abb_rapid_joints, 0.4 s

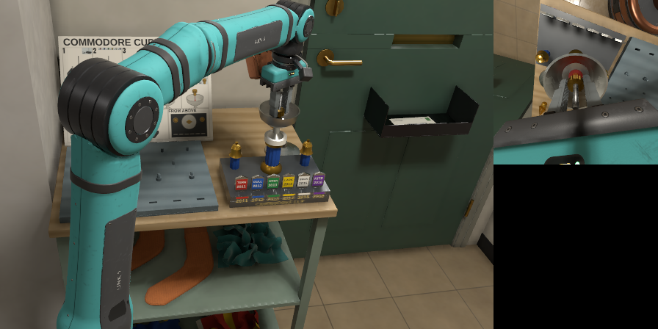R joints 29 4 91 0 84 -74, 619 -315 996, 0 0 -100, -70 71 0, 27. Camera -502 -244 1590, 82 0 -57, 5 -100 8
MoveAbsJ [29.5,4.1,91.4,0.2,84.3,-74.1], vmax, fine, tool0;
g_MoveTo 27.0;

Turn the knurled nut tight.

MoveAbsJ [29.5,4.2,91.4,0.1,84.2,-16.5], vmax, fine, tool0;
g_MoveTo 21.1;
